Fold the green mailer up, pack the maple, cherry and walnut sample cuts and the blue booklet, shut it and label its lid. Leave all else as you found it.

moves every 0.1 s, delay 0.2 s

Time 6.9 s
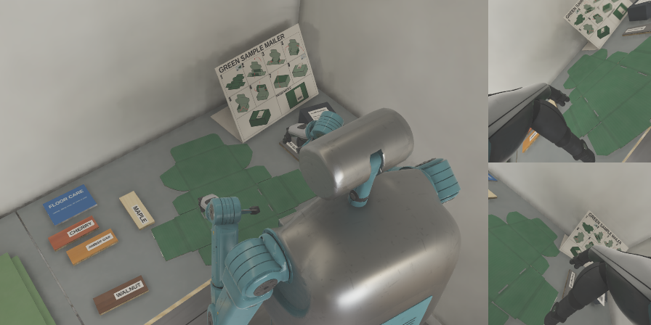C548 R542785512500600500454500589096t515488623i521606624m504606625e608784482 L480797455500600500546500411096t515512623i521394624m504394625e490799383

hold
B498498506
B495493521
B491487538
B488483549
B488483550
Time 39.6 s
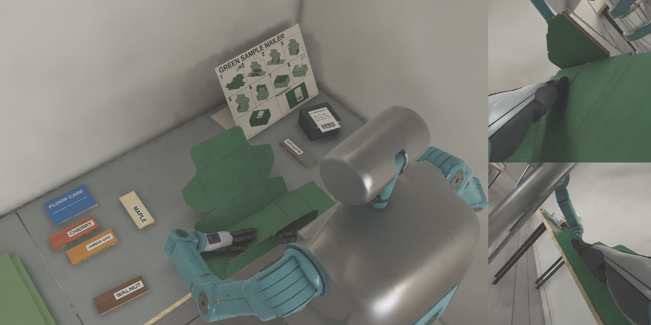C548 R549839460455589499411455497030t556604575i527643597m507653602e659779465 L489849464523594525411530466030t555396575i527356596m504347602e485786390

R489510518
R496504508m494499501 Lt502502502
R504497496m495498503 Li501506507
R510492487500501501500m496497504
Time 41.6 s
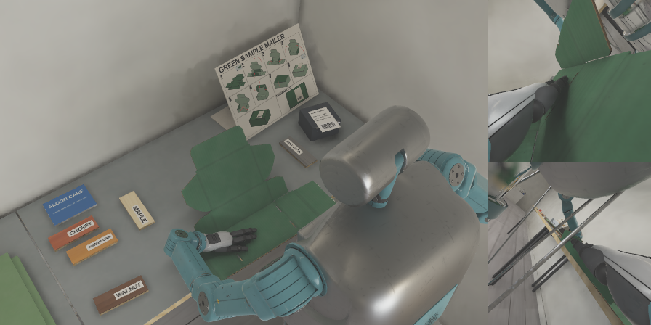C548 R570844455446584503416447493030t556604575i527643597m504653602e670773454 L489849464523594526411531466030t556396575i527356596m504347602e486786390

R537494519502499498500 Li500509509
R526494518498501499500
R512494517492505500500 Li500509509m502506507
R501494516488508501500 Lt502501500
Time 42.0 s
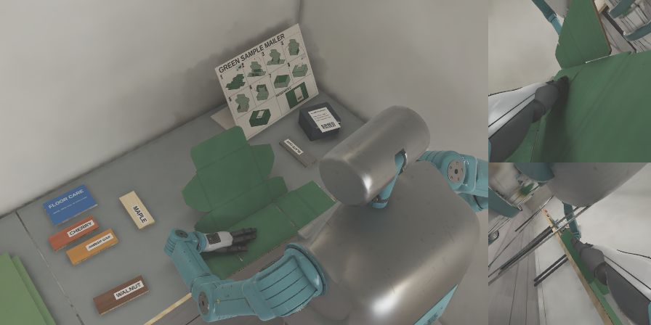C548 R588841463448586504415449488030t556604575i527643597m504653602e678759460 L489849464523594526411531466030t556396575i527356596m504347602e486786390

R493493516486510503500 Li500509510
R490493516485510503500 Lm501506506
R489493515484510503500 Lt501501501m501505506
R489494515483510503500
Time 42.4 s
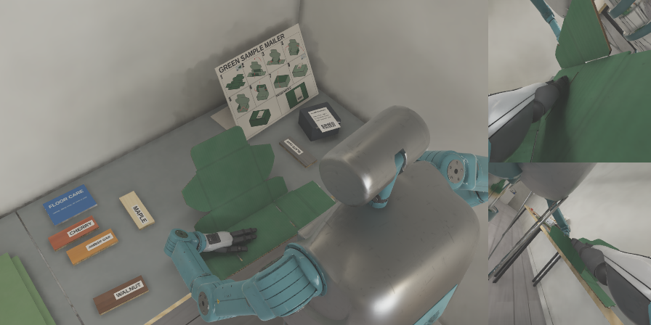C548 R588838469446584496416446507030t556604575i527643597m504653602e679756464 L489849464523594526411531466031t556397574i527356596m504346602e486786390

R489494515483510503500 Lm502505505
R489494515484510503500
R489493515484511503500 Li501509509
R489493515484511503500 Lm501506506
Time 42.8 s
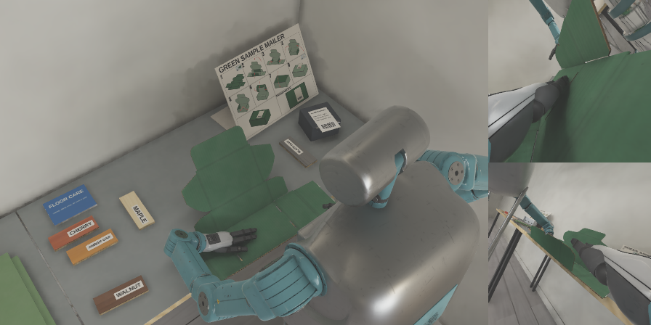C548 R583835475441579484421448532030t556604575i527643597m504653602e677757467 L489849464523594526411531466031t556397574i527356596m504346602e486786390

R490494515484510503500
R490494515484510503500 Li501510510
R489494515484510502500 Lt500500501
R489494514484510502500
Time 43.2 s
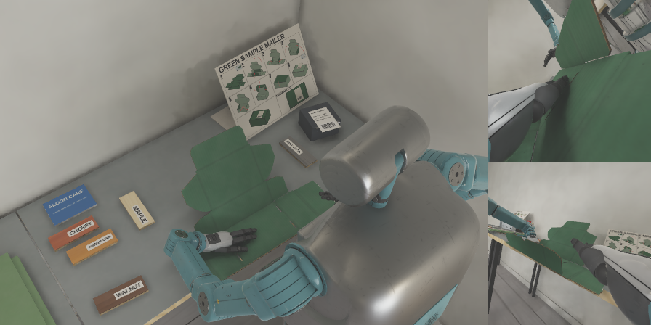C548 R579832481434571475430455555030t556604575i527643597m504653602e675759468 L489849464523594526411531466030t556397574i527356596m504347602e486786390

R489494514484510503500 Lt499500500i501511510
R490494515484511503500
R490494515484511503500 Li501511511m502506506
R489494514484510503500 Lt499500500
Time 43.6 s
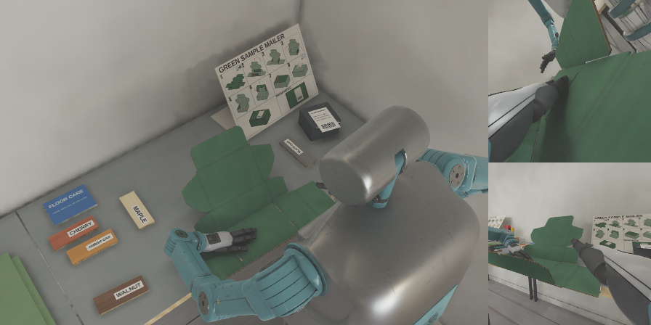C548 R574828487427562469441468574030t556604575i527643597m504653602e674760469 L489849464523594526411531466030t556396574i527356596m504347602e486786390

R489494514484510503500 Lt501501500i501512512
R490494514484511503500 Lt500500501i501511511
R490494514484511503500 Lt500499500
R490494513485510502500 Lt497499500i501512512
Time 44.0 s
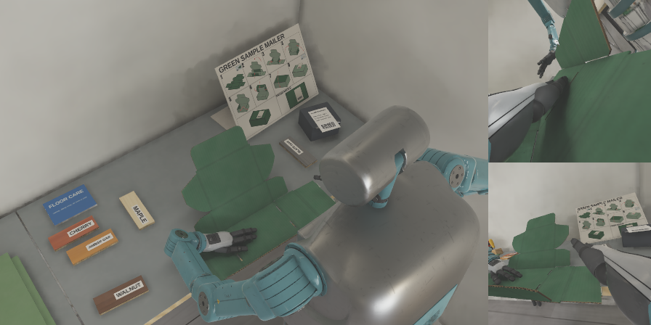C548 R570825492420551468455485588030t556604575i527643597m504653602e672762469 L489849464523594526411531466030t555397574i527356596m504347602e486786390

R493496509490506502500 Lt501500500
R497499504496502501500 Lt499500500
Lt495498500
Lt496498500
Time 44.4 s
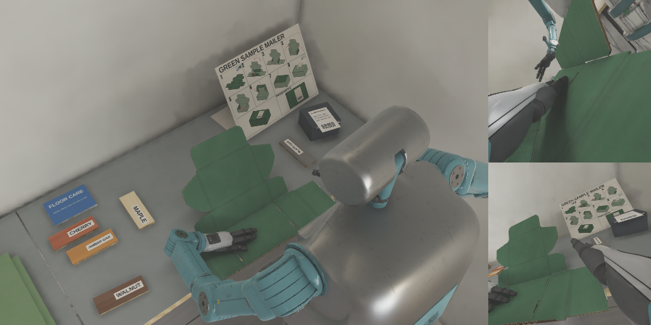C548 R566823497415542469465500594030t556604575i527643597m504653602e671765468 L489849464523594526411531466030t555396574i527356596m504347602e486786390

Lt496499500
Rt509494503i499496505m500498502 Lt501500500
Rt522471518i497487513m500488511 Lt501500500
Rt516442536i496473522m500474518 Lt501500500
Rt484418544i496472519m500467518
Rt443417533m500473512 Lt501501500i500513513
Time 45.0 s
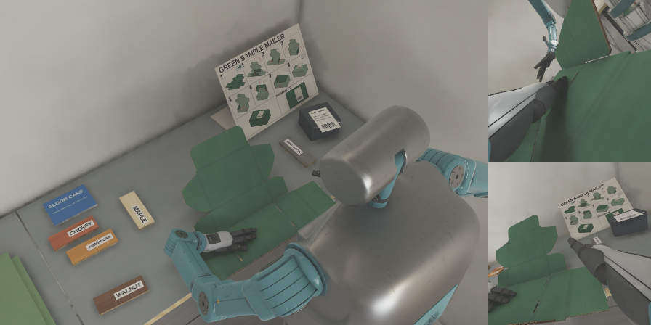C548 R566823497415542469465500594033t566596579i526638603m504649606e671765468 L489849464523594526411531466029t554395574i527356596m505347602e486786390

Rt448441513i498490505m500479505 Lt501501500m501506507
Rt464469500i499492504 Lt501500500
Rt487485496i500495502 Lm501505506
Rt494494498i500497501 Li501512512
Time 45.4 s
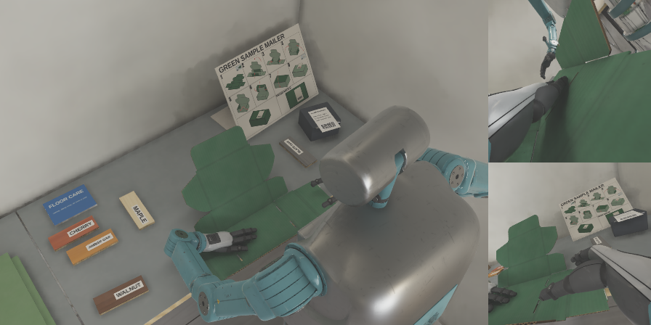C548 R566823497415542469465500594095t530502627i522611622m504613625e671765468 L489849464523594526411531466030t555396574i527356596m504347602e486786390

hold
Lm501504505
Li501513512
R500502500500501500500
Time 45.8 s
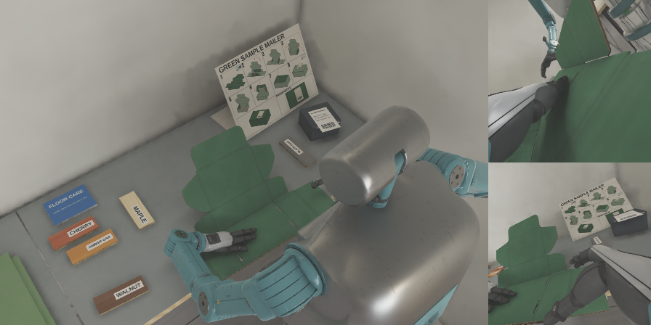C548 R566823497415542469465500594096t516488623i521606624m504607625e671765468 L489849464523594526411531466030t556396574i527356596m504347602e486786390

R499512494500505500500
R496521488500507500500
R487517484500506500500 Lm501505505
R479507485 Lm502504504
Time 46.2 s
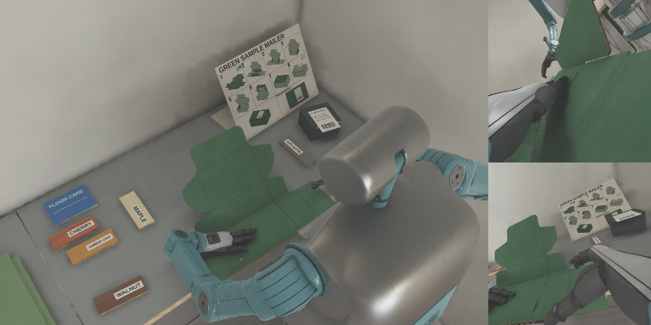C548 R566825496414542471468500595096t516488623i521606624m504607625e671767465 L489849464523594526411531466029t556396574i527356597m504347603e486786390

R474501497500497500500
R472499511500493500500 Lm501504503
R472499519500492499500
R472499517500492499500
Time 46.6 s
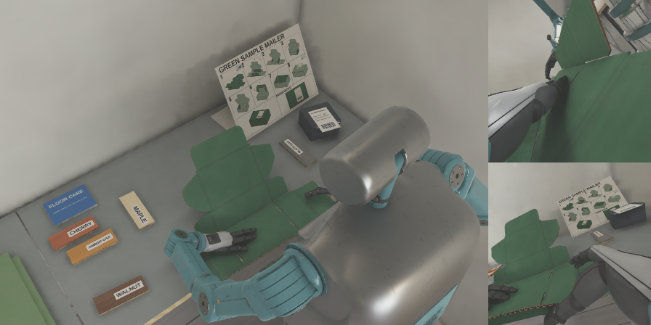C548 R559829491413542474471500596096t515488623i521606624m504607625e665777455 L489849464523594526411531466029t556396574i527356597m504347602e486786390

R472498509500492500500 Lm501505505
R472498502500493500500 Lm501504504
R471499493500494500500
R474499490500494500500t501503501
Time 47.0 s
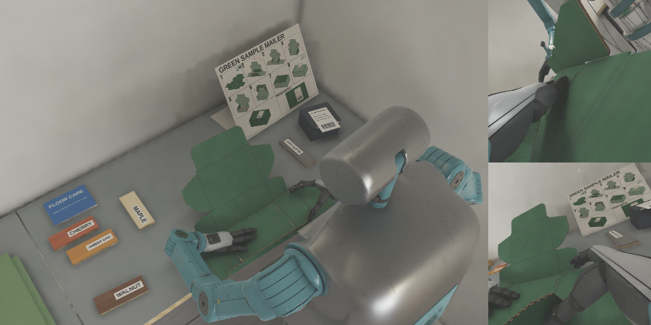C548 R547829497417542464460500592096t515486622i521606624m504607625e657777472 L489849464523594526411531466029t556396574i527356596m504347602e486786390

R494499503500492500500 Li501514512
R519500523500490500500e497461551
R534500536500488499500e497452551 Lm502503504
R535500537499486499500t501500500 L498509497i501513513
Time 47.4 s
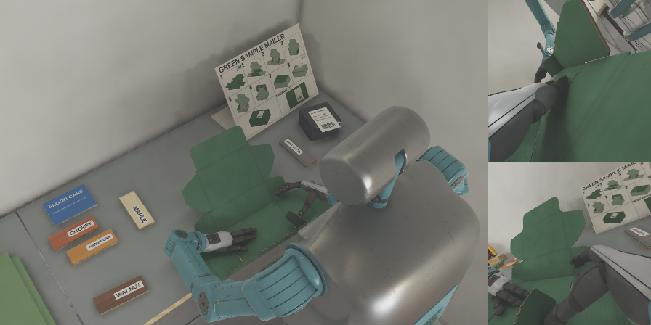C548 R539828494421542455450499587096t515488623i521606624m504607625e650776481 L489849464523594526411531466029t556396574i526356596m504347602e486786390

R518501538499486499500t500499500 Li501513512
R498503538499486499500 Li501513513m501505505
R481503526500487499500 Li501515514
R475502510500489499500
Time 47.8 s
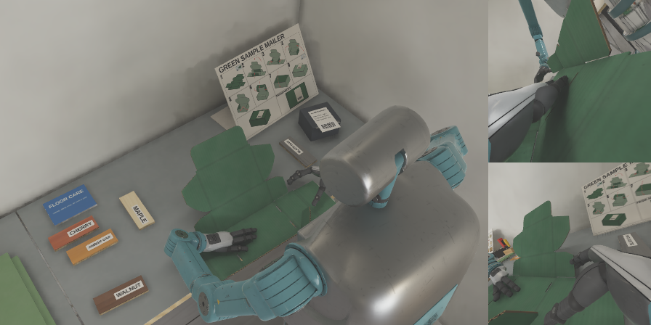C548 R551828509431542441435500576096t516488623i521606624m504607625e646759499 L489849464523594526411531466030t556396574i527356596m504347602e486786390

R481501492500492500500 Li501514514m501505506
R491500481500495500500 Lm501504505
R503499474 Lm501505506
R511498470i500498501 Lm501504505
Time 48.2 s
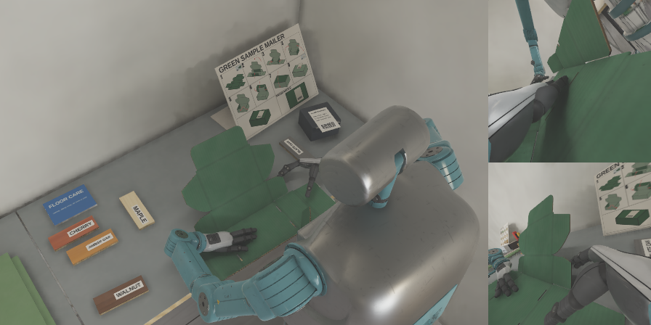C548 R544829514442542431424500564096t515488623i521606624m504607625e632760505 L489849464523594526411531466029t556396574i527356596m504347602e486786390

R515498469 Li501513513
R514498470i500498501 Li501514513
R502499476500505501500 Lm501503504
R488501484500512501500 Li501515513
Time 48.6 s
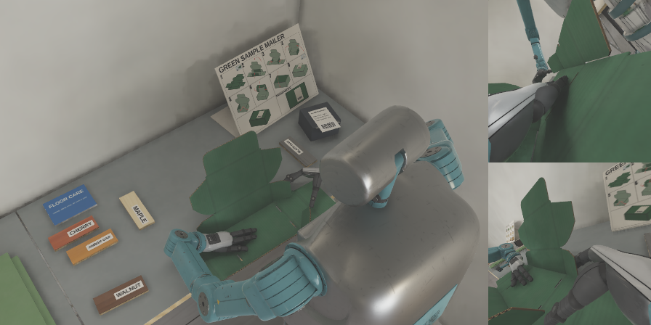C548 R547828502443542430423500564096t515488623i521607624m504607625e640759503 L489849464523594526411531466030t556396574i527356597m504347603e486786390

R479502488500514500500 Li502513512m501504504
R476502488500512500500i501498501 Li502514512
R475501486500509500500 Lm501503503
R475501484500506500500
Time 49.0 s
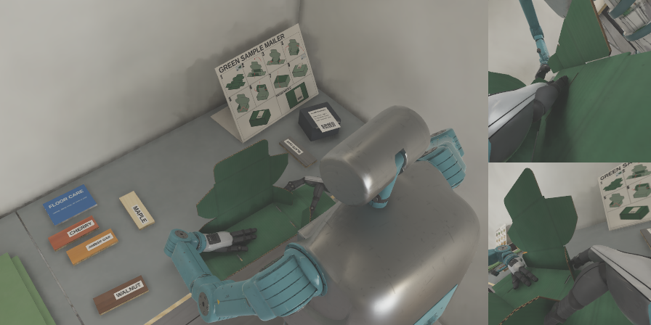C548 R544828495433542438432500573096t515488623i520606624m504607625e646764496 L489849464523594526411531466029t556396574i527357597m504347603e486786390

R474500482499504500500
R475500483500504500500 Li501514513
R489500492500504500500i500501500 Lm501503503
R508501506500503500500
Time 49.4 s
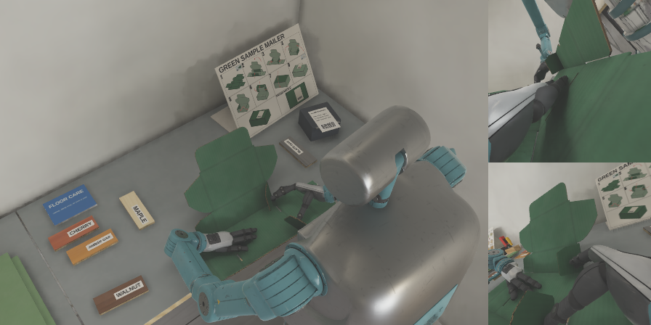C548 R535828489428542445440500580096t514487623i521605625m504606625e645774487 L489849464523594526411531466029t556396574i527357597m504347603e486786390

R519500515500503500500
R522500517500503500500m499501501 Lm501504503
R521499516500503500500
R521499516500503500500
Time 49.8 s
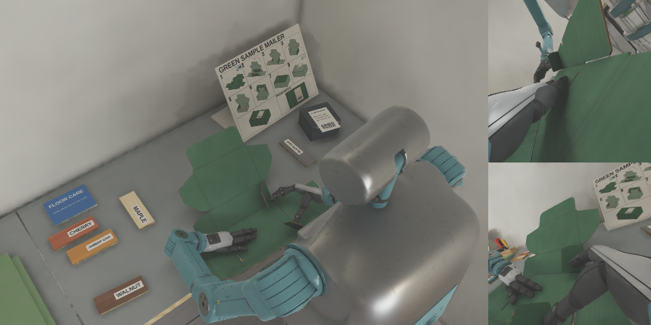C548 R536828490425543449444500583096t515488623i521604625m505606625e648776483 L489849464523594526411531466029t556396574i527356596m504347602e486786390

R522499516499503500500m500499500 L499498497496497505500m501505504
R522499516499504501500 L500483496494493505500i502515514m501504504
R523500510500508503500 L502473495494490505500
R526502502501513506500 L504470495495488503500i500506506m499499500
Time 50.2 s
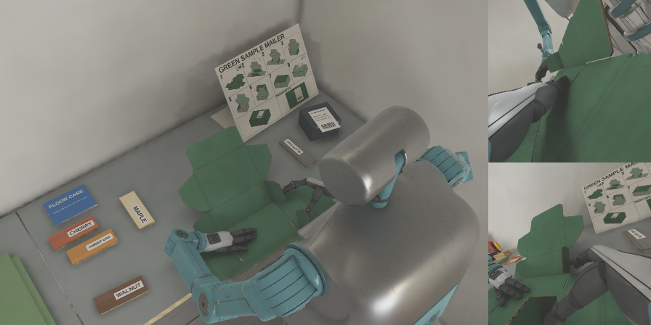C548 R545827496423542452447500585096t515488623i521604625m504607626e653771485 L489848464522594525412530465027t556396574i527358599m505349603e486786389

R528503497501516508500 L508471495495486501500i499496497m499498499
R529504497501518509500 L510473495496485500500i498490492m499498499
R528504498500518509500 L512476494497483499500i498491491m500497498
R527504497500518509500 L514479493498481498500i499494494m500498498
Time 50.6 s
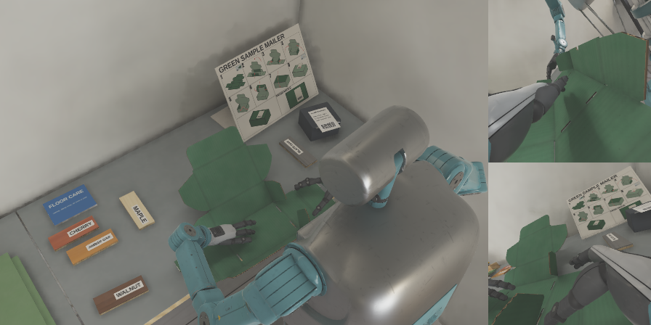C548 R555827499414537466462496592096t515488623i521604625m504606626e662773473 L491837462515597521418524448022t556396574i528369609m505350605e487790377

R527503497501518508500 L515480493498480499500i500498497
R527503497501518508500 L515480494497480499500i500496495
R518503498500512506500 L515480494497481499500
R507502499500505503500 L516480494498481498500
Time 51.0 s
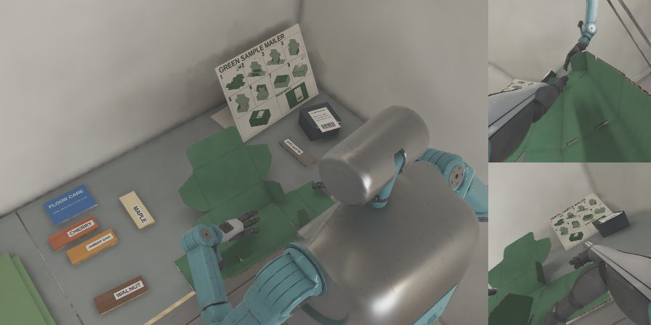C548 R567828499404526490487492599096t515488623i521604625m504606626e666777454 L496827459510597520435522427027t556396574i526361603m504347603e493793367

L516480494498481498500
L515481494497480499500
L515480494497480499500
L515480494497481499500e520503496
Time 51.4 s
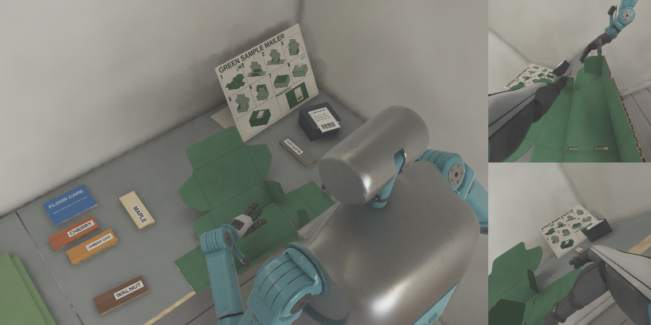C548 R572828498402520501499491600096t515488623i521604625m504606626e666778448 L503818456506598519462520410027t556396574i526360601m504347602e504796360

L510487496498487499500e508501497
L504495498
hold
hold
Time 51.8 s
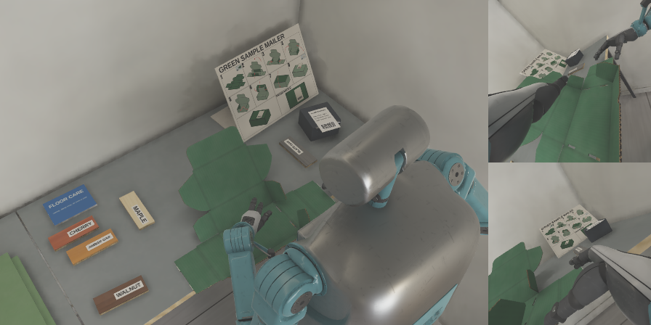C548 R572828498402520501499491600096t515488623i521604625m504606626e666778448 L508811454503599517483517403027t556396574i526360601m504347602e510797359

Li501495495
Lt507505502i500498497m500501501
Lt521526516i498511510m500510509
Lt518555534i496523519m500523517
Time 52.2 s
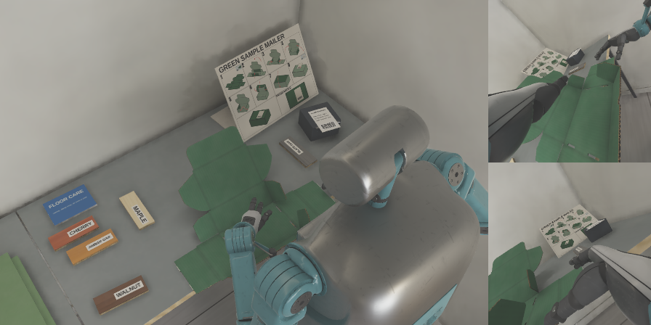C548 R571828498402520501499491600096t515488623i521604625m504606626e666778448 L508811454504599517484517403028t556396574i526359600m504347602e510797359

Lt490580544i496532522m500536519
Lt445589534i497522514m500533513
Lt442564516i499511506m500521506
Lt465531502i499506503m500510502
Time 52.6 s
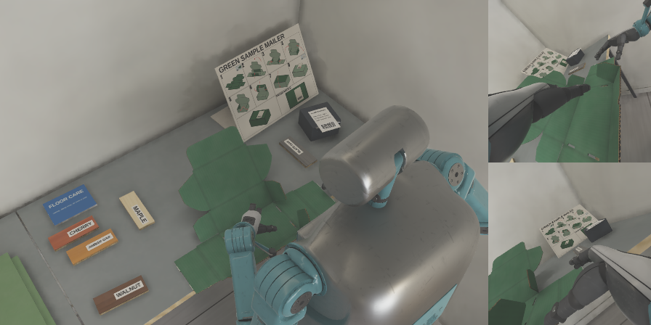C548 R571829498402520501499492600096t515488623i521604625m504606626e666778448 L508811454503599517484517403057t574448608i523380617m504371619e510797359

Lt490514497
L501500500500499500500t494506498
R506506502503503504500 L504502495498494500500e503500496
R513513504507507509500 L507504490494488500500e505500493
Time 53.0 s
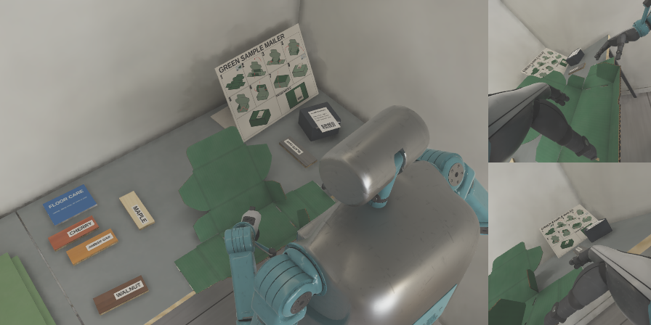C548 R571829498402520501499491600096t515488623i521604625m504606626e666778448 L508811454504599517484517403096t520509624i521394624m505393625e510797359

R516517504509510511500 L508506486492485501500e507500493
R516518504510510512500 L509507486492484500500e509500494
R515518505509509512500 L509514489494486500500e509500492
R513516506509508511500 L508523493496489500500e503498489
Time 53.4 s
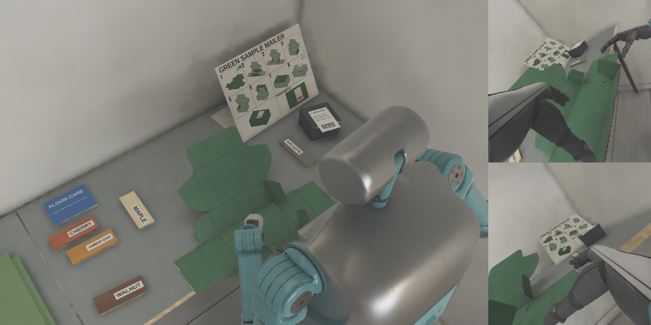C548 R576832500401510510509484598096t515488623i521604625m504606626e661782447 L510812450501599510498510401096t515512623i521394624m505393625e512797356

R506511509507507509500 L508532496498493500500e503498487
R499507512505504506500 L508535500500496500500e507498488
R493503518503502503500 L509532503501498501500e510499492
R490500520502501502500 L509525506502498501500
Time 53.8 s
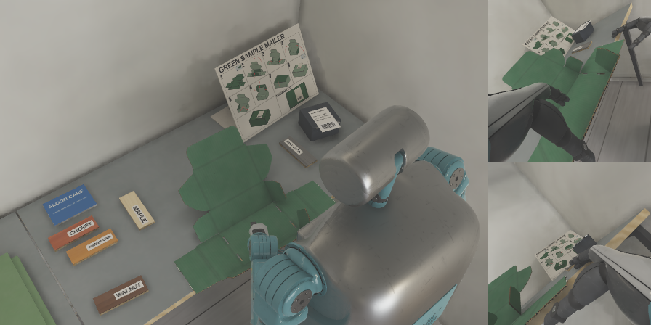C548 R581838503403492522523473594096t515488623i521604625m504606626e647791447 L514821447500600504514504401096t515513623i521394624m505393625e514796352

R491499515 L508519507503499500500
R495500507500500500500m499500499 L507515508503500500500e500500501
L506512509e494500504
Rm498500500 L504509510502501500500e492501506
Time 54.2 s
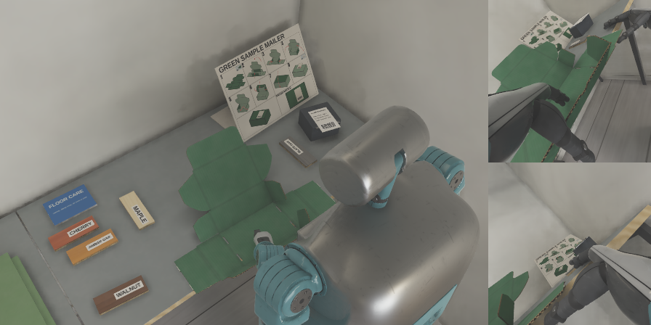C548 R578838510404488524526470592096t515488623i521604625m506606626e639793452 L517833449499600506517506402096t515513623i521394624m505393625e518796350

L504507511502501500500e495501507
Rm497500500 L503507510502501500500
L500507507500505500500t500499500
L496506502499511500500
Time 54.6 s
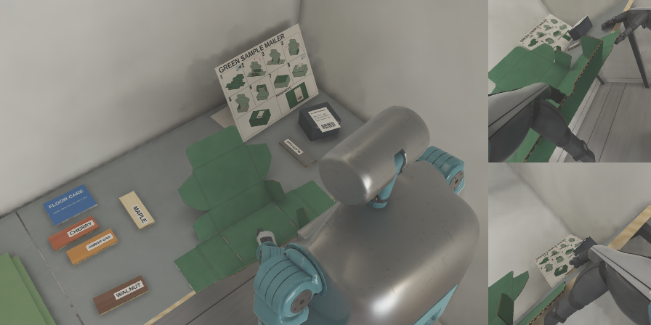C548 R578838510404488524526470592096t515488623i521604625m506607625e639793452 L519836453499600510516510402096t515513623i521394624m504393625e516796352

R500502501m497500500 L493505500498514500500
L492505499498515499500
L492505500497515499500
L492505500497515499500
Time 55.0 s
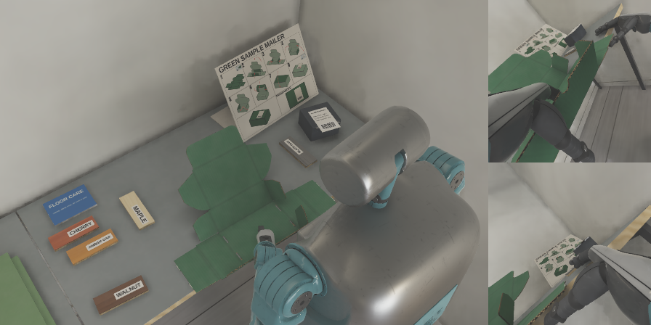C548 R578838510404488524526470592096t515488623i521604625m505607625e639793452 L518837454499599513504513401096t515512623i521394624m504394625e509796353

Rm497499501 L494505500497510499500
Lm501500501
hold
L500505499497501500500
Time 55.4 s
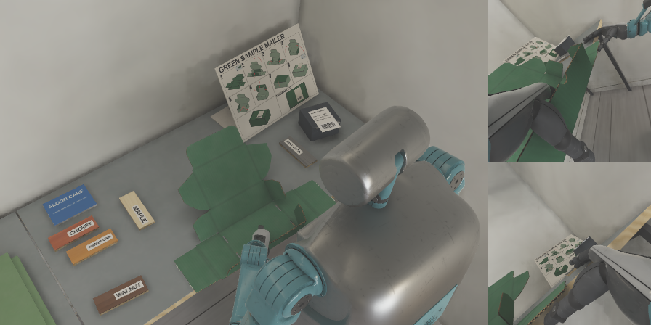C548 R578838510404488524526469591096t515488623i521604625m504607625e639793452 L515837455502599513486513402096t515512623i521394624m504394625e497793354

hold
hold
Lt501500499
hold
R499495504497499501500m497499500 Lt500499500
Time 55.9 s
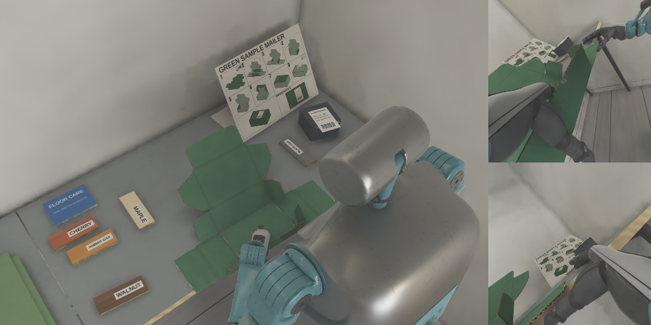C548 R578838510404488524526469591096t515488623i521604625m504607626e639793452 L515837454502599513485513402096t515512623i521394624m504393625e496793354

R497487508496498500500 Lt500498500
R495479507496497500500 Lt500497501m501501501
R494473503495496500500m502500500 Lt500496501
R491471500494495500500
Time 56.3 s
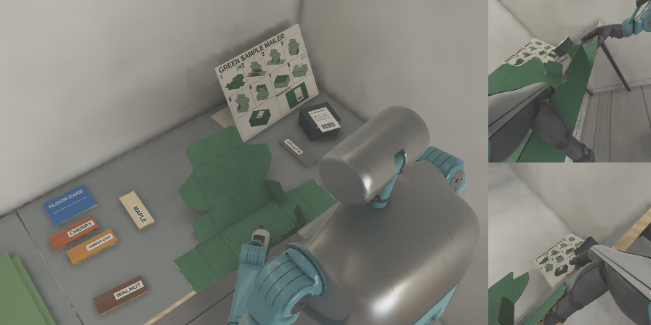C548 R577834512403489523525472593096t515488623i521604625m501606626e642792452 L515837455502599513485513402096t516510622i521394624m504394625e496793354

R488471499493495500500
R485474499494495500500
R482476500494495500500
R479478501495495500500
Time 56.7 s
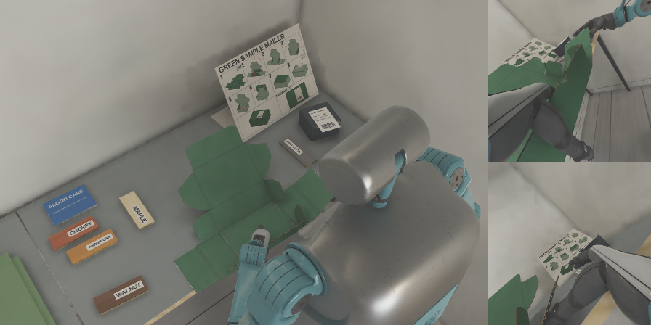C548 R573823512402491517518481596096t514487623i521604625m503606626e654786451 L515837455502599513485513402096t516507623i521394624m504393625e496793354

R477480501495495500500t502500500 Lm500502502
R475483502496496500500
R474485503496497500500 L500505499
R472487504496498500500t502501500 L497505500497506500500m501502501
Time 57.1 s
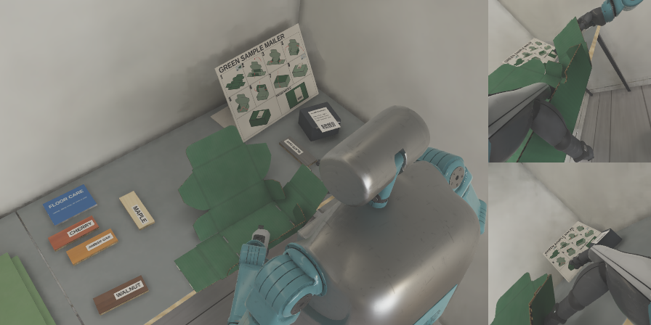C548 R564814512401493510511488599096t515487623i521604625m504606626e657784452 L515837455502599513485513402096t516507623i521394624m504393625e496793354

R472488504496498500500 L494505500496512500500
R476495504493495499500 L492505501496515500500
R482501504489492497500 L492506501497516500500
R487506504486490495500 L494506500497512500500m501501500
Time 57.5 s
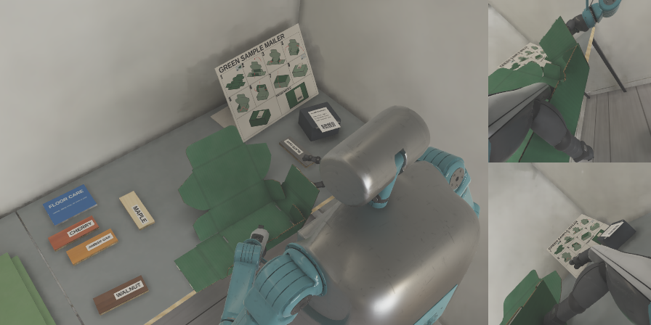C548 R551808513400493505506495600096t516488623i521604625m504606626e652787453 L514836455503599512472513405096t516507623i521394624m504394626e489790357

R487506504485490495500t500501500
R486506504485490495500
R486507504486489495500t499501500 Lm501501501
R486507504486489495500
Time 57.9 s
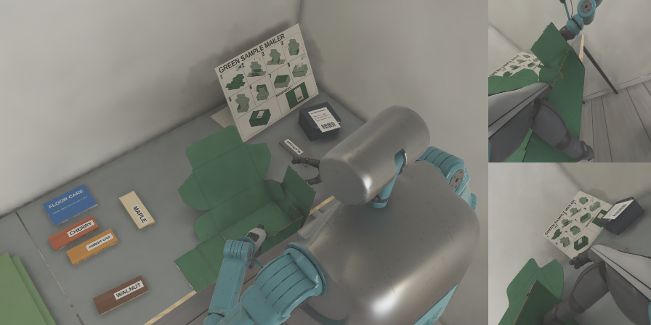C548 R546811514400499493493514599096t516489623i521604625m504606626e653785459 L512837455504599512463513408096t516507623i521394624m504394625e484788358

R486507504486489495500
R485507503485489496500t500501500
R486507504485490495500t500502500
R486507504486490495500t501503501
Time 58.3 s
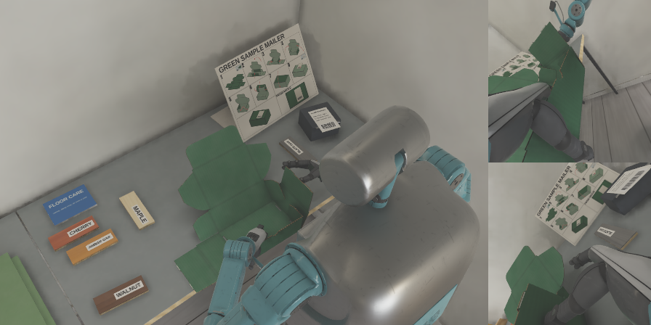C548 R540813515403501477479534591096t515489623i521604625m504606626e652779474 L512837455504599512463513408096t516507623i521394624m504393625e484788358

R486507504486489495500t501503501
R487508505486489495500
R487508505486489494500
R488506501491488496500 Lm501501501
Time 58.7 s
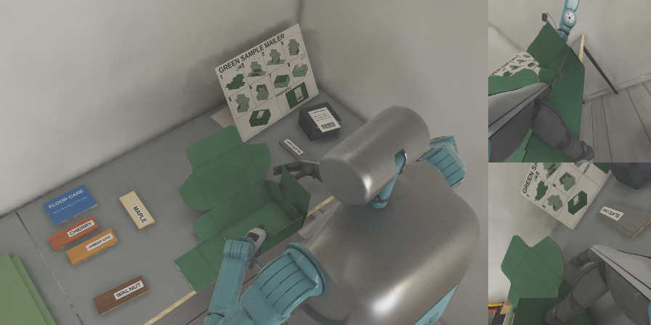C548 R534816516408500462468554578096t516492623i521604625m504606626e645766495 L512837455504599512463513408096t516507623i521394624m504394625e484788358

R489503499497486498500t500501500
R490503497500484499500
R490502497501483500500t500502500
R490502497501483501500
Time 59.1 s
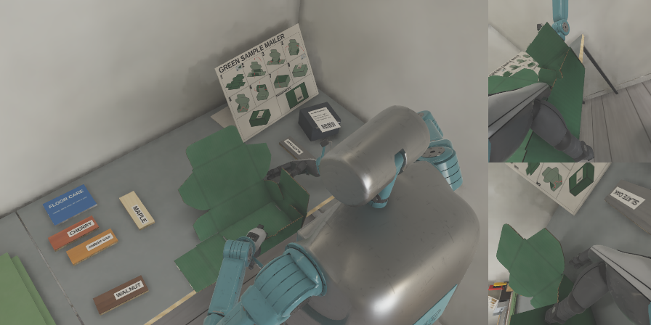C548 R530818516416499445457563565096t516493624i521604625m504606626e631755507 L512837455504599512463513408096t516507623i521394624m504393625e484788358

R489502496501484501500t499502501 L501505499
R489502496502484500500
R490502496502484500500
R497501491501490501500t499501500
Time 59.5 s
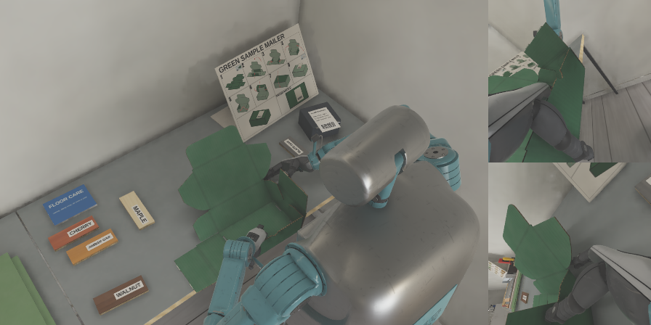C548 R526819513434499425440561552096t516494624i521604625m504606626e614753510 L512837455504599512463513408096t516507623i521394624m504394625e484788358

R506501484501497501500
R513500481501502501500t499500499
R513499480501503502500
R513500479501503502500t500501500i500502499
